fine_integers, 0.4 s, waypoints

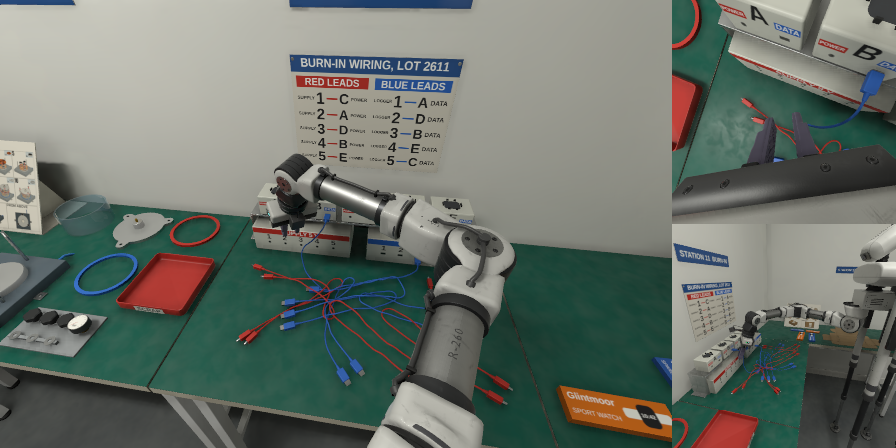R 840 206 157, 31 21 -93, 54 -84 -1, 23. Base. Head 7 39. Camera 256 11 661, 77 10 -63, 13 -99 0
84020,20568,15696,-28550,-8300,-5548,2272,0,0,0,1259,6755

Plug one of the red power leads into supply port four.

83320,29036,11037,-23137,-15148,-6403,2272,8,-2,-1,1255,6754
